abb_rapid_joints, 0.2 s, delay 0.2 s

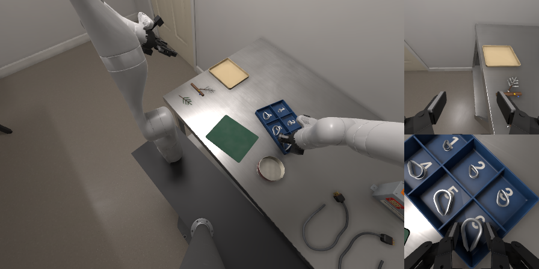R joints 50 33 10 112 -2 17 -13, 448 -3 31, 29 16 -94, 47 -88 0, 46. L joints -72 23 12 116 -61 64 129, 340 657 167, 72 -13 -68, -12 -99 6, 85. Camera -14 45 685, 29 32 -90, 74 -68 0
T_ROB_R: MoveAbsJ [49.7,32.7,9.5,112.4,-1.5,16.5,-12.8], vmax, fine, tool0;
T_ROB_R: g_MoveTo 45.8;
T_ROB_L: MoveAbsJ [-72.2,22.8,12.0,116.4,-60.8,64.1,128.5], vmax, fine, tool0;
T_ROB_L: g_MoveTo 85.4;

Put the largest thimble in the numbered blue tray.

T_ROB_R: MoveAbsJ [51.0,24.7,10.9,110.4,-0.2,26.2,-13.3], vmax, fine, tool0;
T_ROB_R: g_MoveTo 85.4;
